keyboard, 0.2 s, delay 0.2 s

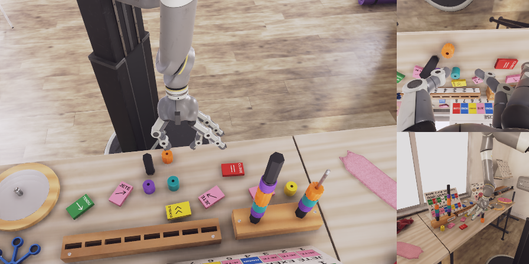R -55 790 545, 1 97 -26, 100 0 4, 55, tips 0 -40 175, 30 124 157, 0 38 178, -30 125 157. Base. Camera 896, 0 80 60, 100 0 0

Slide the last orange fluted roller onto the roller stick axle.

> a13 f5 w6 i1
